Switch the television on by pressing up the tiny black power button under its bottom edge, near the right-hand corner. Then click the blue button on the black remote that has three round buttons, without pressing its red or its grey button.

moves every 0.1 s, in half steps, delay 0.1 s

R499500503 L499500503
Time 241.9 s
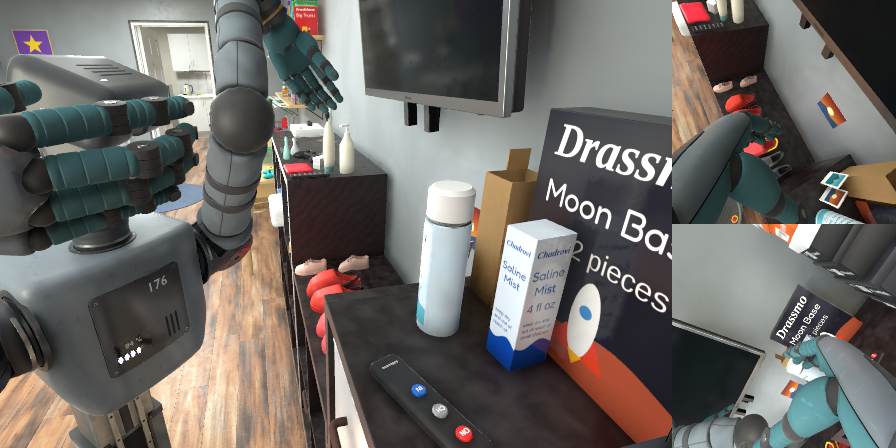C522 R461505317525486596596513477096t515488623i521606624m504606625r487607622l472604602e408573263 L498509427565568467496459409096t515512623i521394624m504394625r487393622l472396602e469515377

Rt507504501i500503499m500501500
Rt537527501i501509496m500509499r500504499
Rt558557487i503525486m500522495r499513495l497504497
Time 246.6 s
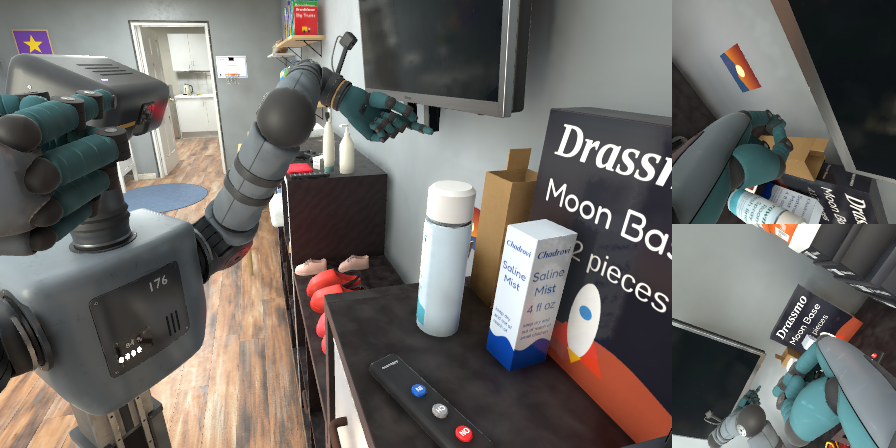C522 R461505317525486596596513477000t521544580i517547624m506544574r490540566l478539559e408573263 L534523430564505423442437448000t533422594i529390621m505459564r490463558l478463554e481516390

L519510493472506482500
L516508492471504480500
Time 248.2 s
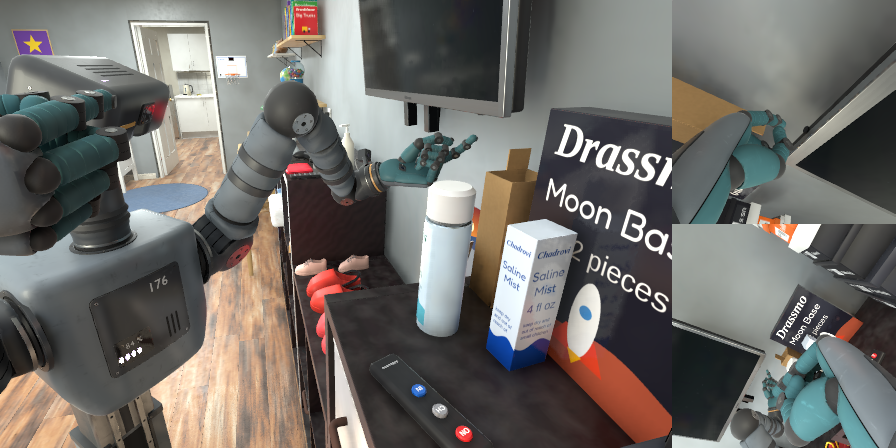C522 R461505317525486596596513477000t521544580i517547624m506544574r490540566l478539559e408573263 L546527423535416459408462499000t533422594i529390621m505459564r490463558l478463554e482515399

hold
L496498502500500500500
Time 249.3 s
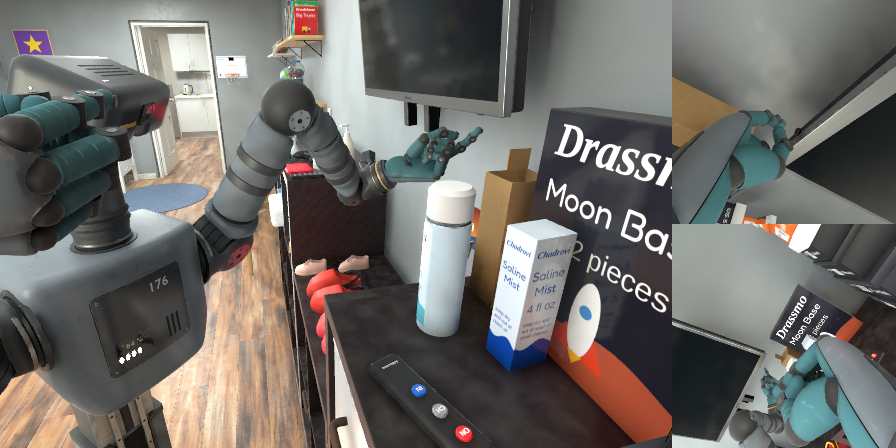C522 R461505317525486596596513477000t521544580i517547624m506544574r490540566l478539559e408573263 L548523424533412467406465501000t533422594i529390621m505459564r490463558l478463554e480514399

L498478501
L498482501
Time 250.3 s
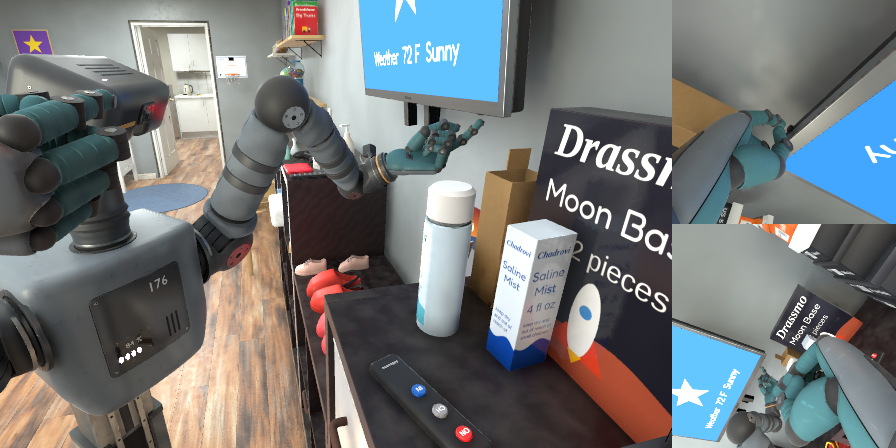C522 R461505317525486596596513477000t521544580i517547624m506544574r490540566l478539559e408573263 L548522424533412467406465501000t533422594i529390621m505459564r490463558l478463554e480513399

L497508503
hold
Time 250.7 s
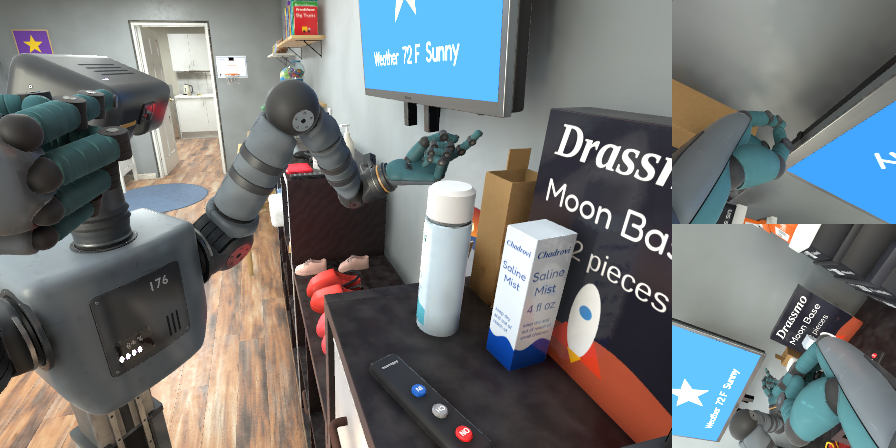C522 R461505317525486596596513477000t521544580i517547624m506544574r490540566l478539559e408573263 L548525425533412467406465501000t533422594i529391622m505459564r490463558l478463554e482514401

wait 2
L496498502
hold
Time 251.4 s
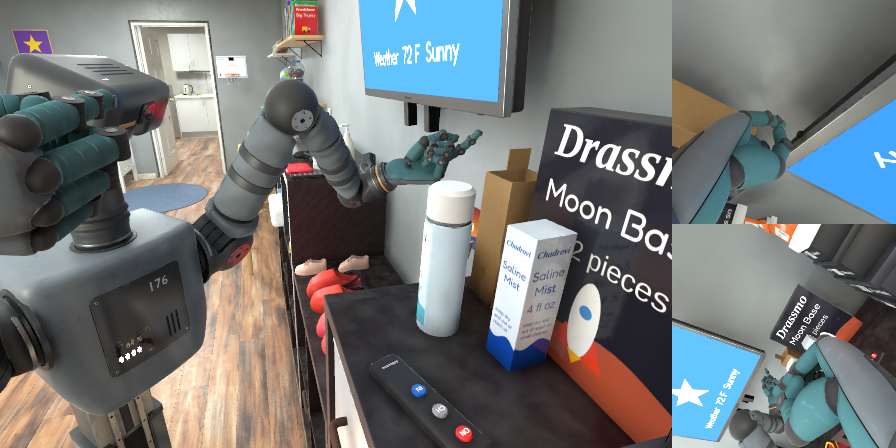C522 R461505317525486596596513477000t521544580i517547624m506544574r490540566l478539559e408573263 L548525425533412467406465501000t533422594i529391622m505459564r490463558l478463554e482514401

R522526514482504499500 L469500528499496512500
R532538521475508498500 L455496541499494516500
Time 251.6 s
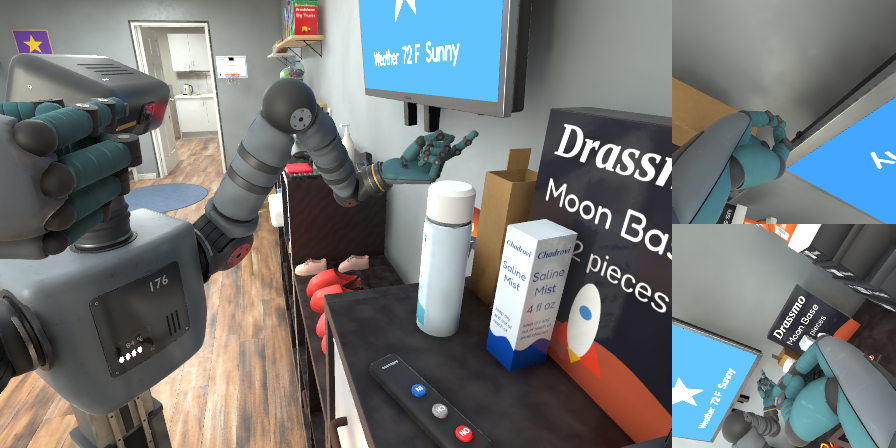C522 R463508318526490596596512475000t521544580i517547624m506544574r490540566l478539559e408573263 L546525427536413467408462500000t533422594i529391622m505459564r490463558l478463554e481514401

R542550525469510499500 L446496549498494519500e467484504
R546554523467508500500 L442496551498494519500e467484511
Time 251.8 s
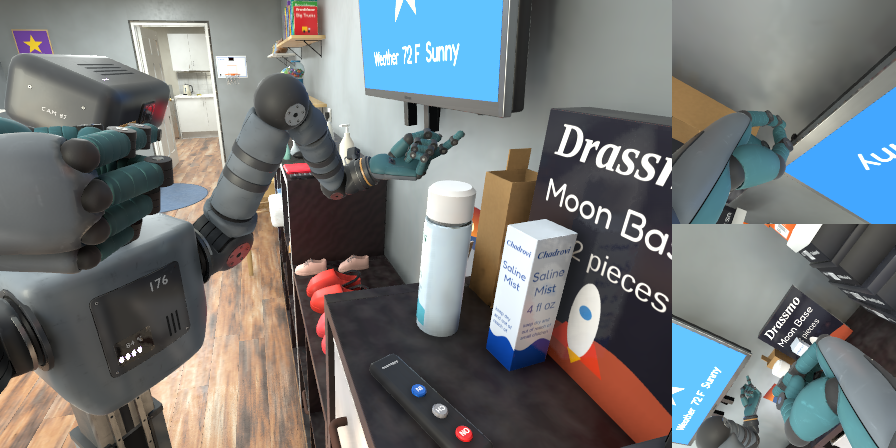C522 R467513321529500596595508471000t521544580i517547624m506544574r490540566l478539559e410573263 L541525431543415469411455498000t533422594i529391622m505459564r490463558l478463554e478512400

R548556522467508500500 L443496553499494516500e475488512
R550558523466510498500 L443496553498496514500e478490515
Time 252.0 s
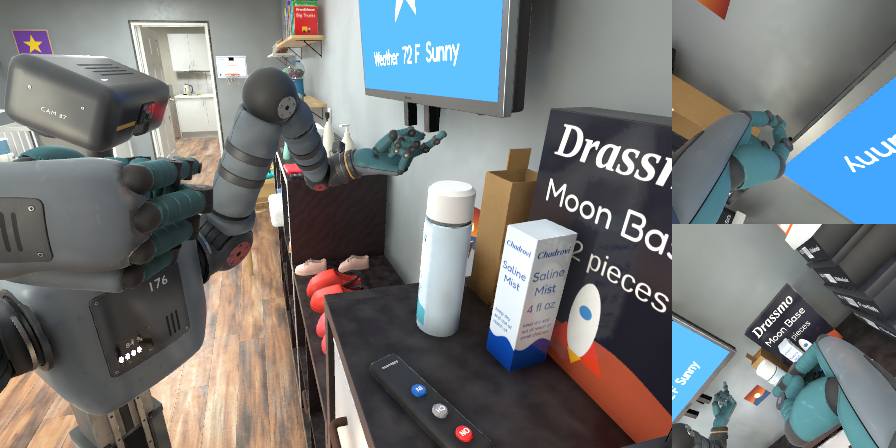C522 R473519323532513594595504468000t521544580i517547624m506544574r490540566l478539559e412572264 L535525437550418471414449497000t533422594i529391622m505459564r490463558l478463554e474510401

R552560522466510498500 L447494551498496514500e481492516
R551560520467510500500 L456494542499496512500e486494513
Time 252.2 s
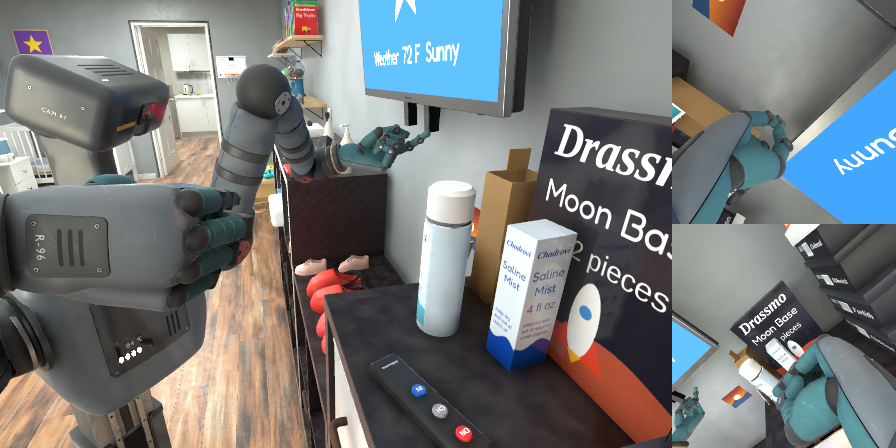C522 R479527325535524590593499464000t521544580i517547624m506544574r490540566l478539559e414573264 L529525443555421472417444496000t533422594i529391622m505459564r490463558l478463554e471509403

R550562519467510500500 L468496530499496507500e490496511
R550564519467508500500 L483498515
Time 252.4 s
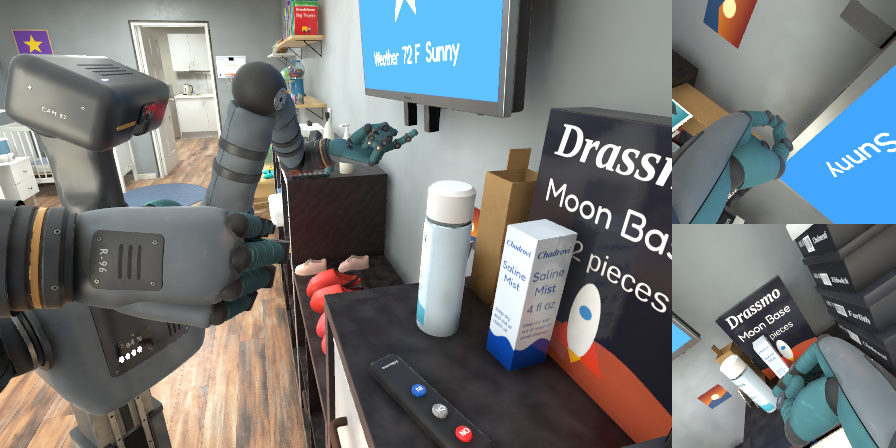C522 R485534327538536585592494461000t521544580i517547624m506544574r490540566l478539559e416572265 L525524447559424473420440495000t533422594i529391622m505459564r490463558l478463554e470508405

R550566519467508500500
R552566518464510499500
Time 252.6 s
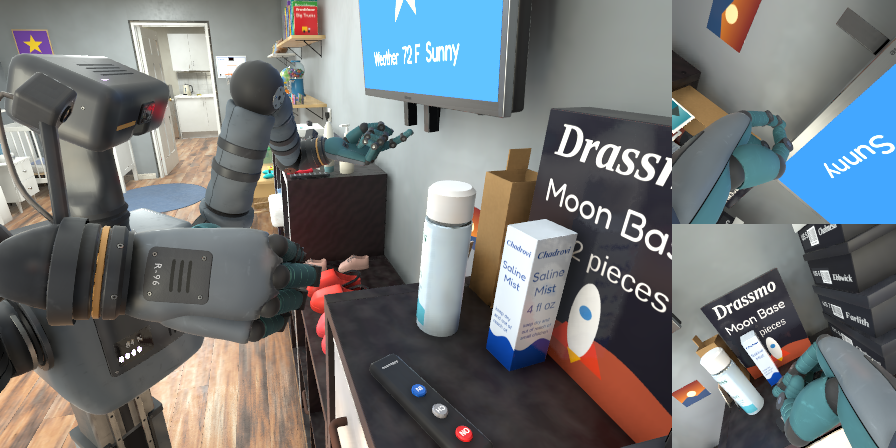C522 R492542329541546579591489460000t521544580i517547624m506544574r490540566l478539559e419572266 L524524448559424474420440494000t533422594i529391622m505459564r490463558l478463554e469508406

R553566520464510499500
R551566520467508500500
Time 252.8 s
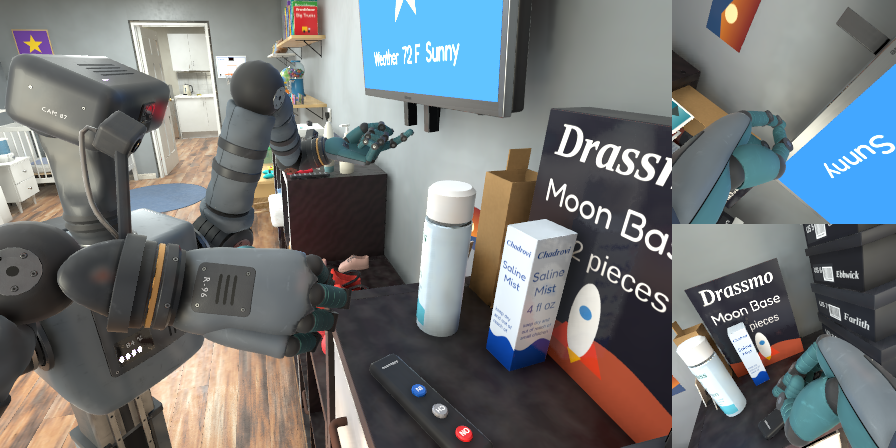C522 R498550331543557570589483458000t521544580i517547624m506544574r490540566l478539559e423572267 L524524448559424474420440494000t533422594i529391622m505459564r490463558l478463554e469508406

R551568520467508500500
R550568519466508498500
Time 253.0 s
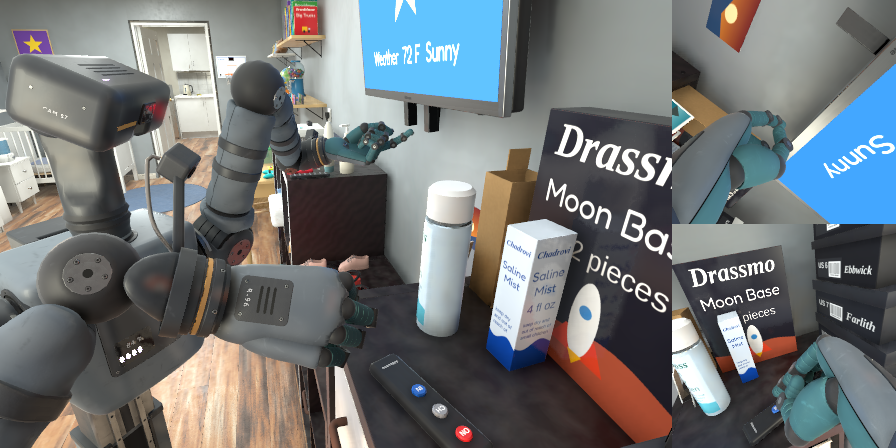C522 R504558333545565561588478459000t521544580i517547624m506544574r490540566l478539559e427572269 L524524448559424474420440494000t533422594i529391622m505459564r490463558l478463554e469508406

R550568519466508498500
R549566521466508498500
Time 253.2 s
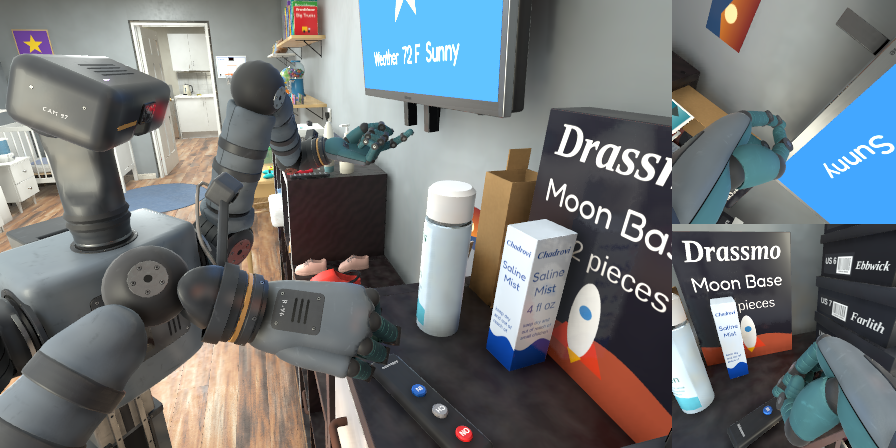C522 R510566335547572551587472460000t521544580i517547624m506544574r490540566l478539559e431573272 L524524448559424474420440494000t533422594i529391622m505459564r490463558l478463554e469508406

R546562523468508497500
R534550517475508498500
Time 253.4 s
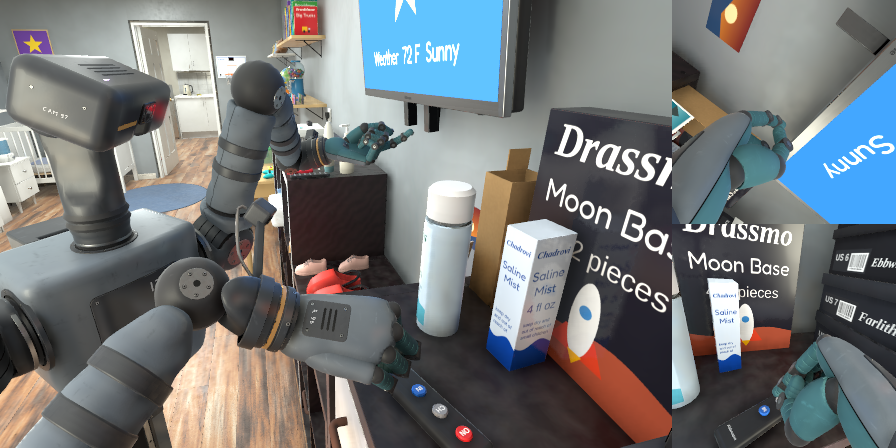C522 R516574337549578539586466461000t521544580i517547624m506544574r490540566l478539559e436573275 L524524448559424474420440494000t533422594i529391622m505459564r490463558l478463554e469508406

R521536512482506499500
R509518505490502498500
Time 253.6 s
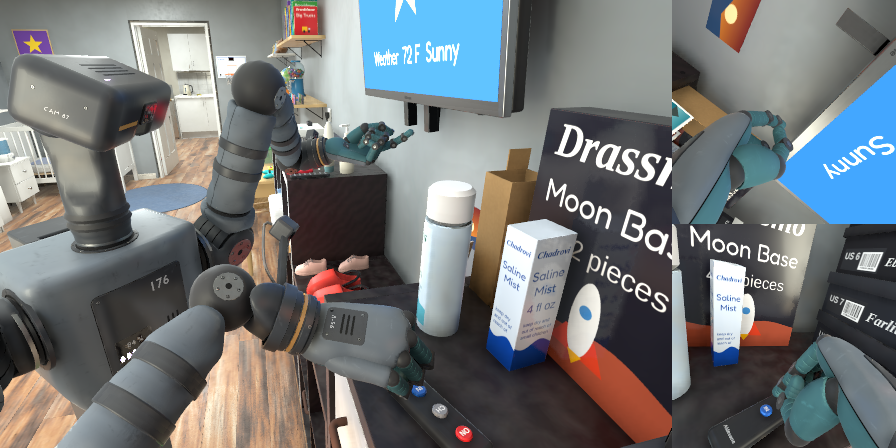C522 R520579338550581531585462462000t521544580i517547624m506544574r490540566l478539559e440574278 L524524449559424474420440494000t533422594i529391622m505459564r490463558l478463554e469508406

R501504502497500499500
hold
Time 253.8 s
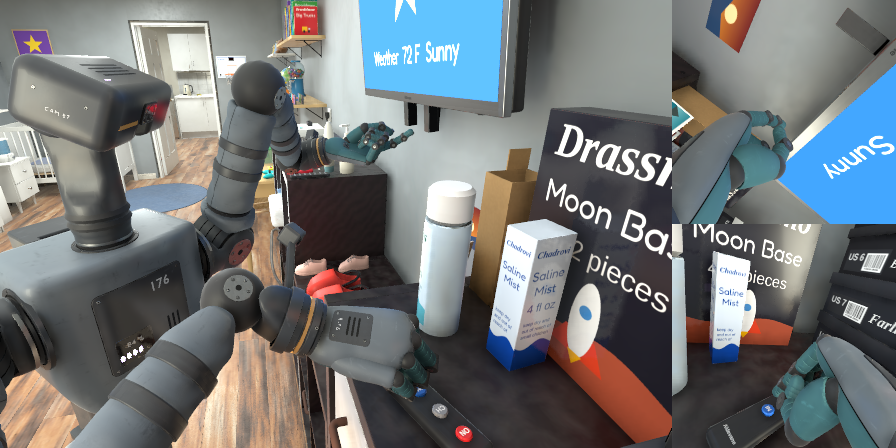C522 R521581339551581529584461463000t521544580i517547624m506544574r490540566l478539559e442574280 L524524449559424474420440494000t533422594i529391622m505459564r490463558l478463554e469508406

hold
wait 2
R495498498
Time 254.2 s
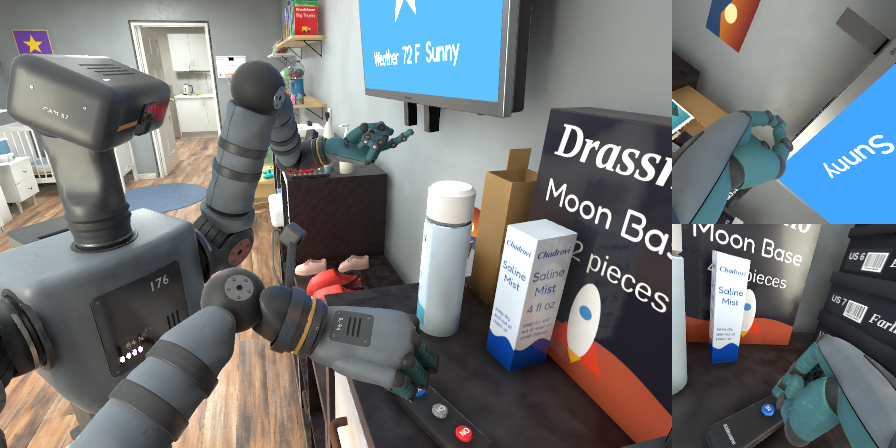C522 R521581339550582529584461463000t521544580i517547624m506544574r490540566l478539559e442574280 L524524448559424474420440494000t533422594i529391622m505459564r490463558l478463554e469508406

R493498499
hold
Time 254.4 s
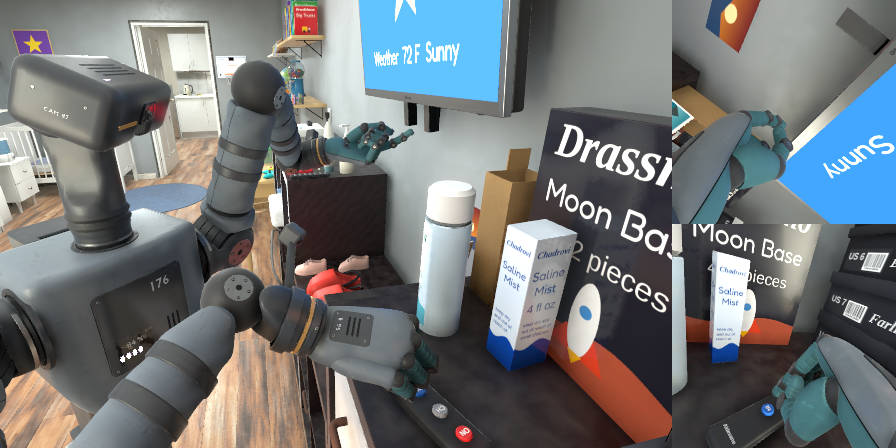C522 R521580339550582529584461463000t521544580i517547624m506544574r490540566l478539559e442574280 L524524448559424474420440494000t533422594i529391622m505459564r490463558l478463554e469508406

hold
R497498499
hold
R500506500
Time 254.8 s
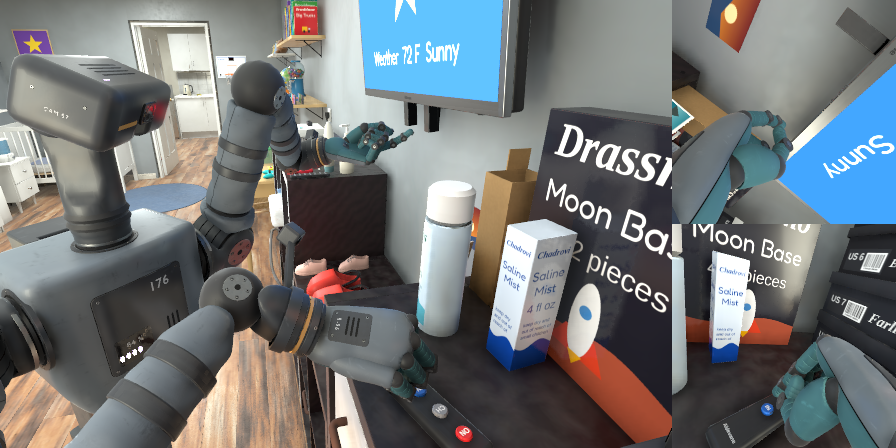C522 R521580339550582529584461463000t521544580i517547624m506544574r490540566l478539559e442574280 L524524448559424474420440494000t533422594i529391622m505459564r490463558l478463554e469508406

R504518505
R507526506
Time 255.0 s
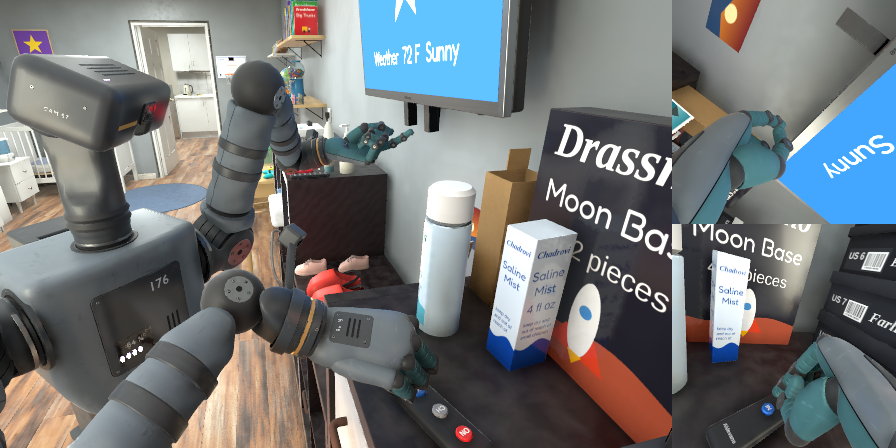C522 R522581339550582529584461463000t521544580i517547624m506544574r490540566l478539559e442574280 L524524448559424474420440494000t533422594i529391622m505459564r490463558l478463554e469508406

R506528504
R503526503 L496498500
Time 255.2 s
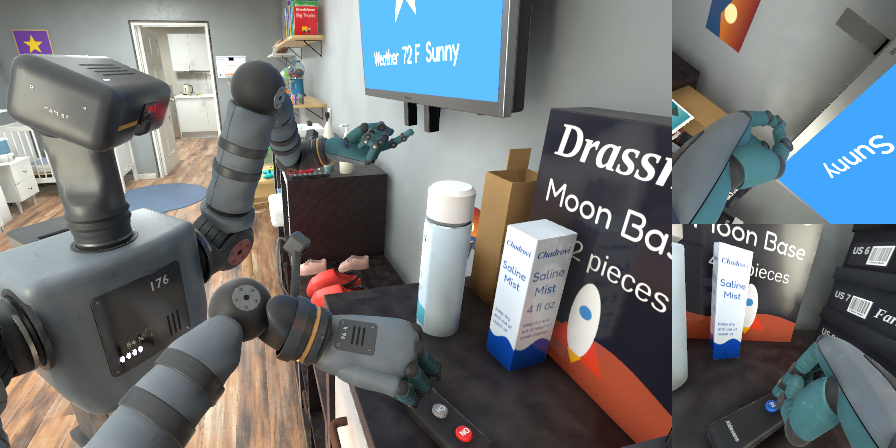C522 R523585340550582529584461463000t521544580i517547624m506544574r490540566l478539559e443576281 L524524448559424474420440494000t533422594i529391622m505459564r490463558l478463554e469508406

R501520502
R496516500
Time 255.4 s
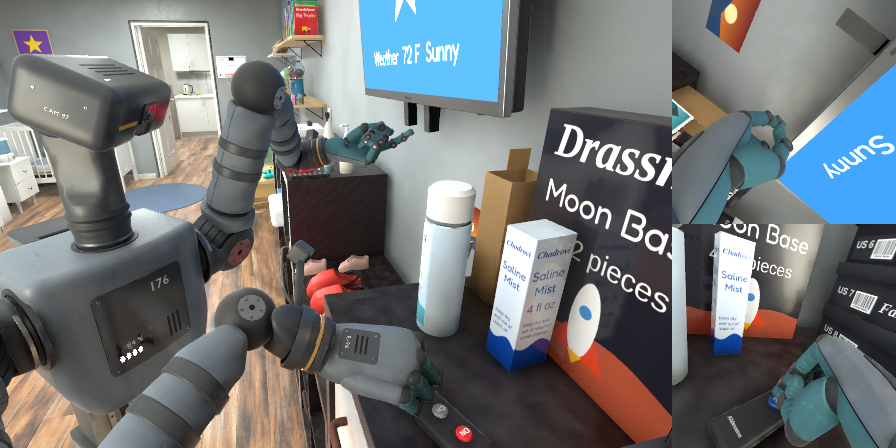C522 R524587340550582529584461463000t521544580i517547624m506544574r490540566l478539559e443578281 L524524449559424474420440494000t533422594i529391622m505459564r490463558l478463554e469508406

R496514500
R497510499
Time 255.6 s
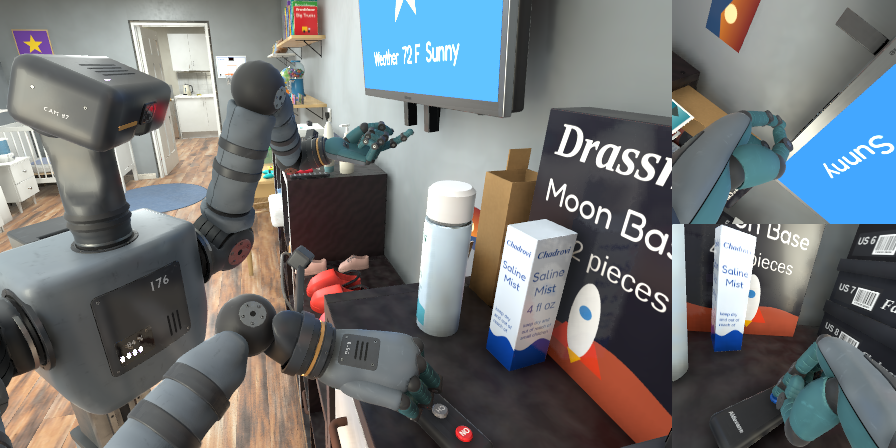C522 R523589340550582529584461463000t521544580i517547624m506544574r490540566l478539559e442579281 L524524449559424474420440494000t533422594i529391622m505459564r490463558l478463554e469508406

R497508499i500501500
R497502499
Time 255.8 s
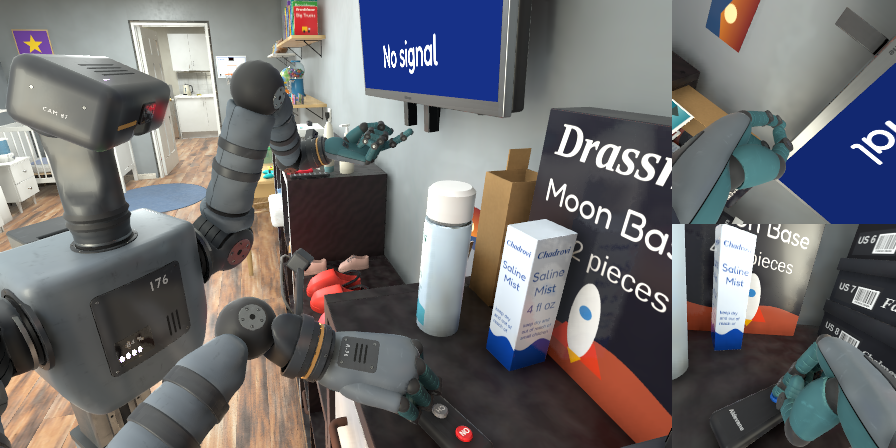C522 R523590340551581529584461463000t521544580i517547624m506544574r490540566l478539559e442580281 L524524449559424474420440494000t533422594i529391622m505459564r490463558l478463554e469508406

R497492499i500502501
R495472498
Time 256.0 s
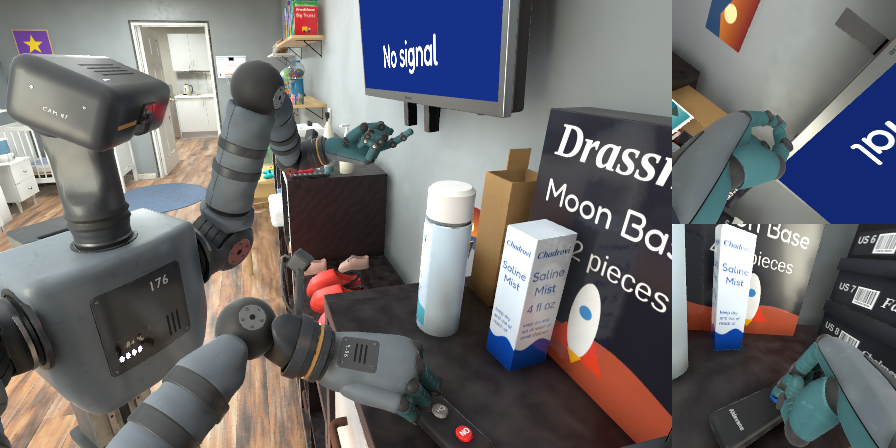C522 R523589340550581529584461463000t521544580i518546624m506544574r490540566l478539559e442580281 L524524449559424474420440494000t533422594i529391622m505459564r490463558l478463554e469508406

R489448496i499503501
R481430491i499501500
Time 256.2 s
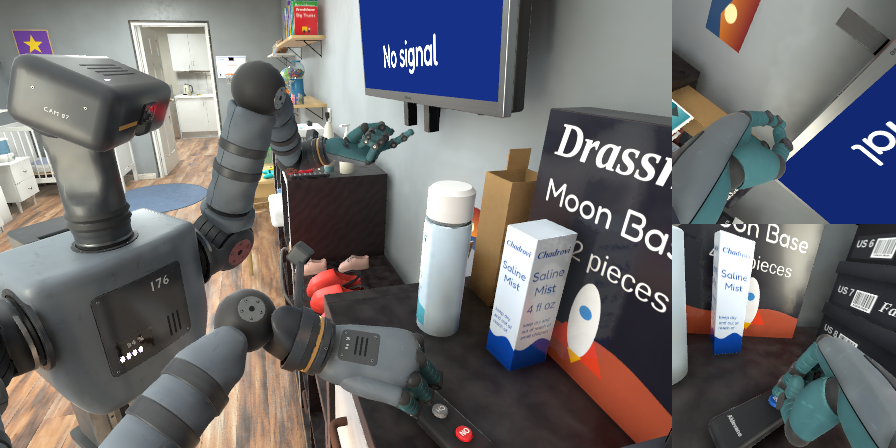C522 R523586340550582529584461463000t521544580i518547624m506544574r490540566l478539559e443578281 L524524449559424474420440494000t533422594i529391622m505459564r490463558l478463554e469508406

R468424484
R459426479e485468487
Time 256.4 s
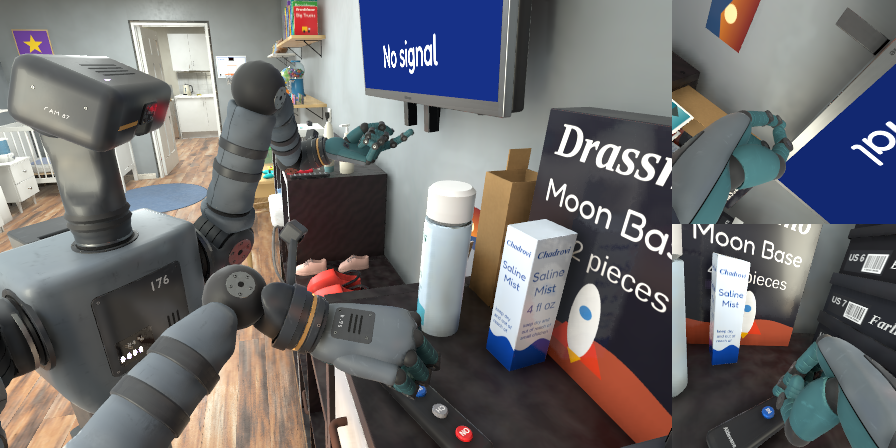C522 R521578339550582529584461463000t521544580i517547624m506544574r490540566l478539559e442573280 L524524449559424474420440494000t533422594i529391622m505459564r490463558l478463554e469508406

R456432476e479470483
R456444476i500502501e477472484
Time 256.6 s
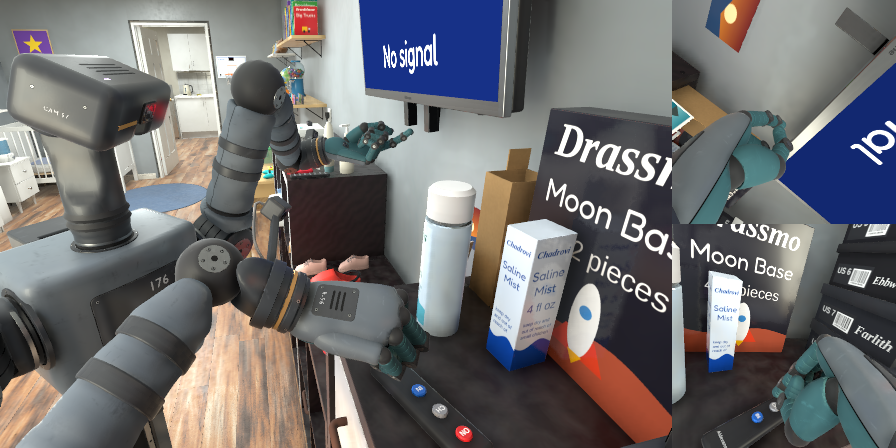C522 R516570336550581529584461463000t521544580i517546624m506544574r490540566l478539559e441569279 L524524449559424474420440494000t533422594i529391622m505459564r490463558l478463554e469507406

R459460477e474480481
R468476484e481488487
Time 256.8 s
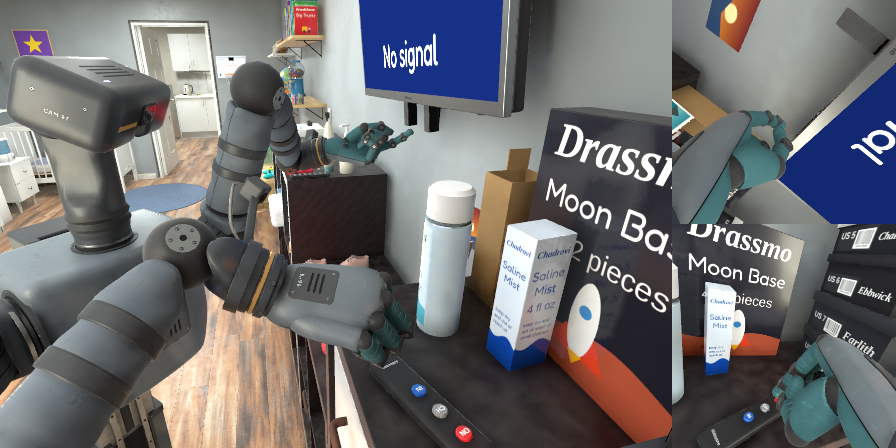C522 R512564333550582529584461463000t521544580i517547624m506544574r490540566l478539559e438566277 L524524448559424474420440494000t533422594i529391622m505459564r490463558l478463554e469508405

R483490492
hold
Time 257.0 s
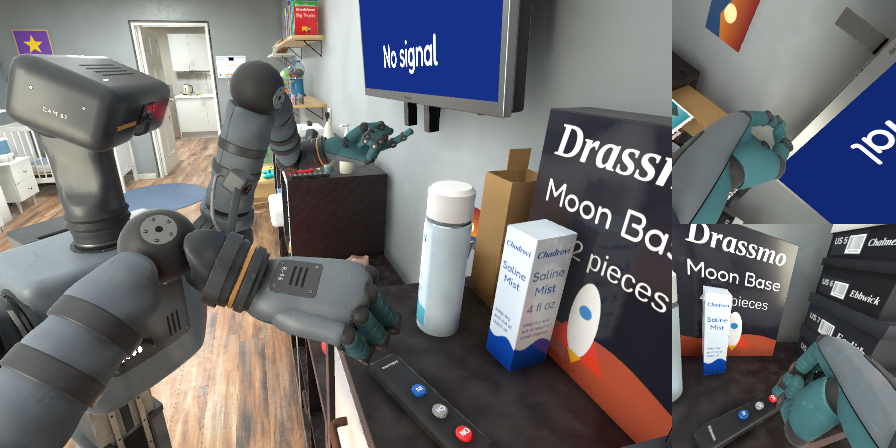C522 R509562332550581529584461463000t521544580i518548625m506544574r490540566l478539559e435564275 L524524448559424474420440494000t533422594i529391622m505459564r490463558l478463554e469508406

hold
hold
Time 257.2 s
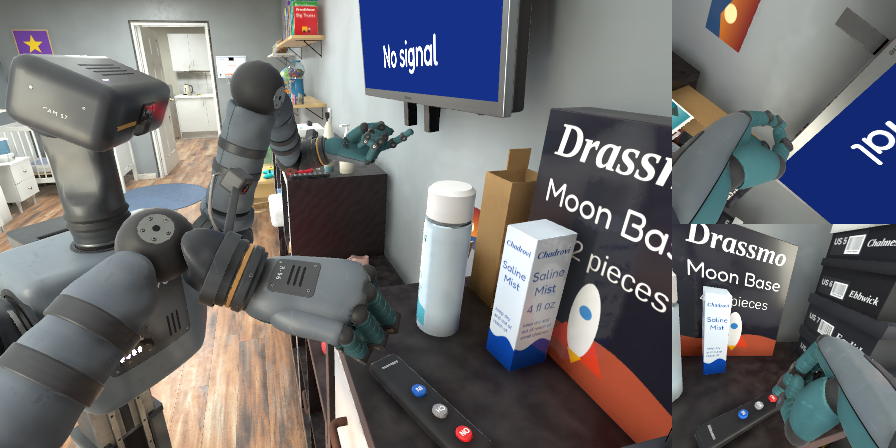C522 R509562332550582529584461463000t521544580i518548625m506544574r490540566l478539559e435564275 L524524449559424474420440494000t533422594i529391622m505459564r490463558l478463554e469508406

Rt500500502i499503501m500500501
Rt499498518i499517504m500501512r500499505l500499501
Rt496481538i500537504m499512532r499502526l501497514
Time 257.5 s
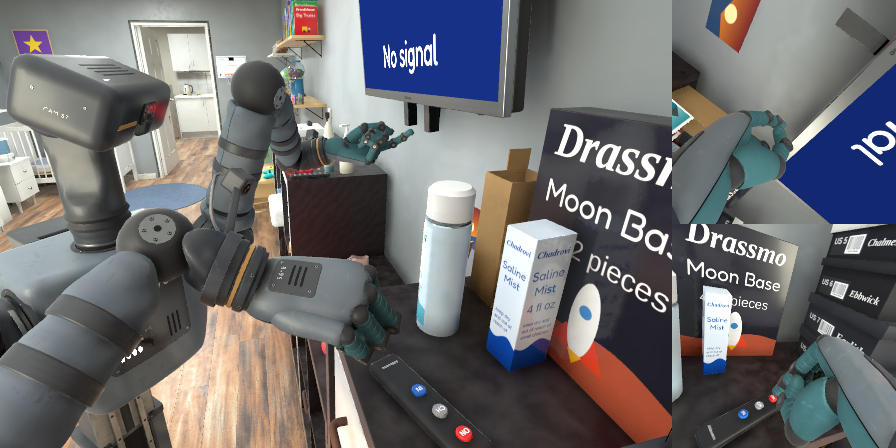C522 R509562332550582529584461463000t521544581i517548625m506544574r490540566l478539559e435564275 L524524449559424474420440494000t533422594i529391622m505459564r490463558l478463554e469508406

Rt495458540i502546500m498541546r498529551l499510539
Rt495448524i504540496m499554538r498557549l495543546
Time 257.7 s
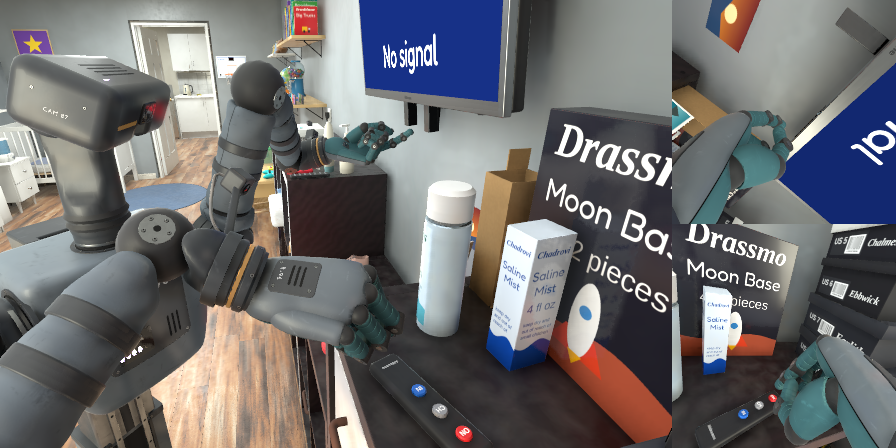C522 R509562332550582529584461463000t520542599i516565628m505545589r490538574l478537563e435564275 L524524449559424474420440494000t533422594i529391622m505459564r490463558l478463554e469508406

Rt498463507i504524495m499544517r499558528l493565527
Rt499481499m500523502r499540505l496554504
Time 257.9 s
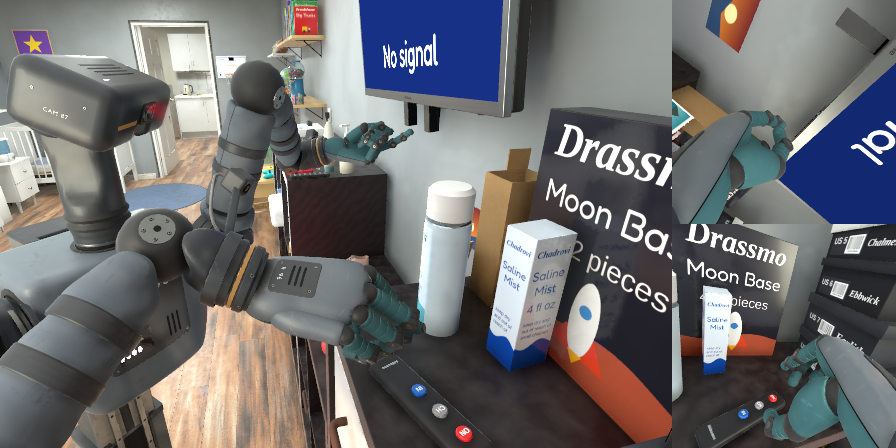C522 R509562332550582529584461463063t516508625i518593628m504578623r488565617l476549599e435564275 L524524449559424474420440494000t533422594i529391622m505459564r490463558l478463554e469508406

Rt500493498m500513499r500518498l499524495
Rr500508498l501507497
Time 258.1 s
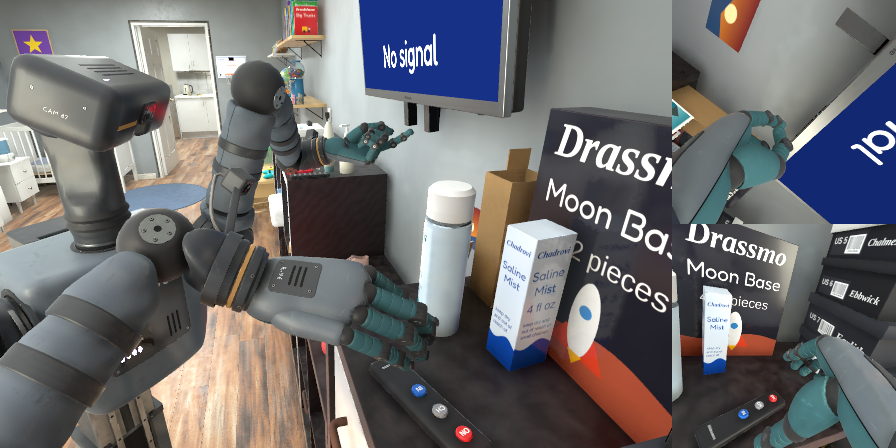C522 R509562332550582529584461463094t515491624i521602625m504598625r488599623l472595606e435564275 L524524449559424474420440494000t533422594i529391622m505459564r490463558l478463554e469508406

Rl500504498
Rm500501500
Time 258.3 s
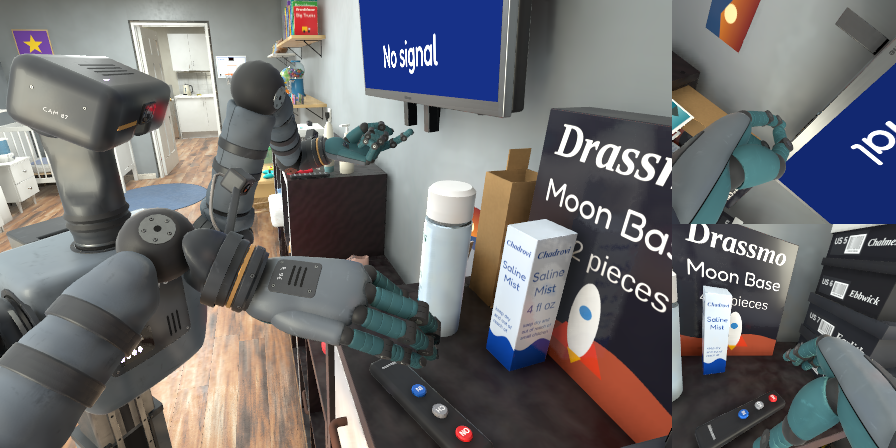C522 R509562332550582529584461463096t515489623i521602626m504605625r488606622l472601604e435564275 L524524449559424474420440494000t533422594i529391622m505459564r490463558l478463554e469508406

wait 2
Lt500503504m500501502
Lt498521520i497501501m500501517r500502505l500500502
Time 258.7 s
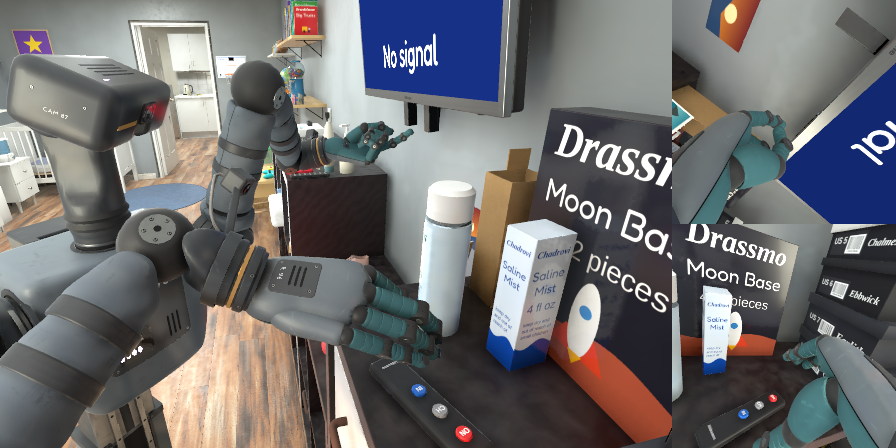C522 R509562332550582529584461463096t515488623i521602626m504606625r488607621l472604602e435564275 L524524449559424474420440494000t533422594i529391622m505459564r490463558l478463554e469508406

Lt492548531i495502502m500484546r499498536l502504518
Lt486574525i493505502m499456556r497470559l499489545
